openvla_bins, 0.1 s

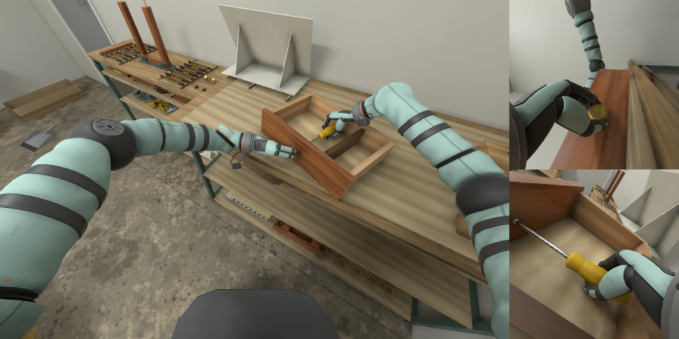R 255 -119 621, -18 69 70, -56 -66 50, 0, tips 12 32 104, 17 45 104, 4 41 103. L 106 -47 540, 85 13 51, -50 -10 86, 20, tips 14 -23 104, 20 -58 105, 5 -54 105. Base. Head 0 42. Camera 464, 0 -60 -80

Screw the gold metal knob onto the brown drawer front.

128 128 128 128 128 128 0 128 128 128 128 128 128 128 128 128 128 128 128 139 121 133 16 128 128 128 128 128 128 128 128 128 128 128 128 128 128
